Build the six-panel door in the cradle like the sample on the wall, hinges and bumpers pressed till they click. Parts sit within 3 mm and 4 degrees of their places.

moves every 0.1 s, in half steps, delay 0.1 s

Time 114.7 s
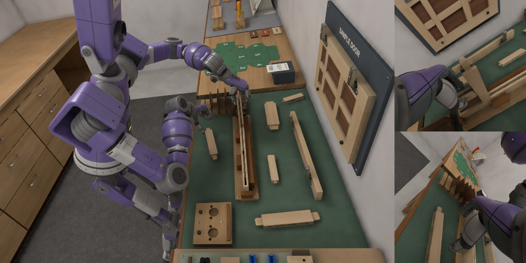C542 R474699476529595490543496590067t515506624i523587625m506589625r490540566e444679388 L515689494494600492401495509019t515471625i524437625m506437625r490457556e444640558

R503516495516546518500i500496500m500495500 L501484502t500507500i500492500m500492500r500501503
R503516495514544517500t500507500i500497500m500499500 L503468503t500508500i500492500m500492501r500502506
R505518493516544515500t500501500m501498500 L503464503t500506500r500503507
R503520492517544514500t500506500i500497500m500497500 L503466503m500497500r500502506
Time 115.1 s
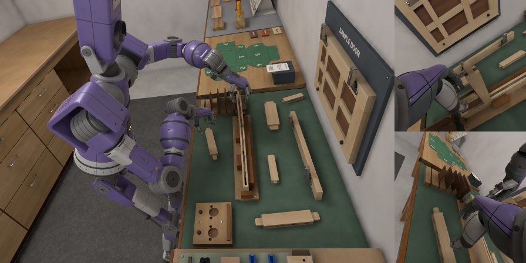C542 R475702475515599493569495572059t515511624i523584625m506585625r490540566e438683391 L516684494494600492401495509033t515478625i524430625m506430625r490458560e445639558

R503522492517544514500t500498500i500499500m500499500e464518507 L501480502r500501504
R503524492517544514500m500499500
R504526489519544513500 Lr500500502
R504528489520544511500 Lr500500501
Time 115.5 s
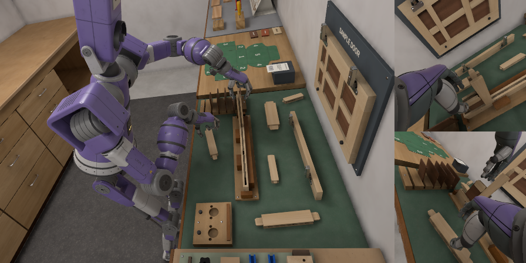C542 R475707473503600504589495545058t515511624i523583625m506584625r490540566e429687393 L516681495494600492401495509036t515479625i524428625m506428625r490460565e445637559

R504528489519540510500
R502526490516532510500
R502522493512524508500
R502514496508516503500
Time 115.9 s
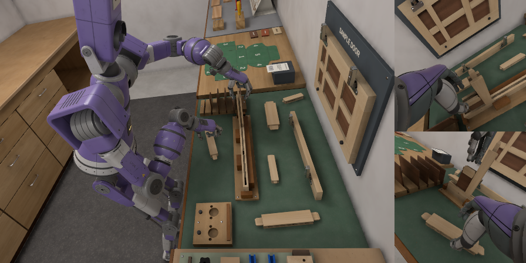C542 R476713471498598518598499518058t515510624i523583625m506584625r490540566e420690394 L516681495494600492401495509036t515479625i524428625m506428625r490460566e445637559

R502506499504508502500
hold
R500500500
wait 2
R500510500t500505500i500495500m500495500
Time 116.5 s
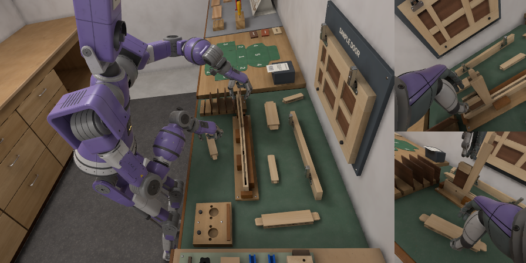C542 R476714471497598521599500513058t515510624i523583625m506584625r490540566e417691395 L516681495494600492401495509036t515479625i524428625m506428625r490460566e445637559

R500522503
R500534503t500505500i500495500m500495500
R501538504502500499500t500504500i500495500m500495500e496500493
R500534503t500504500i500495500m500495500
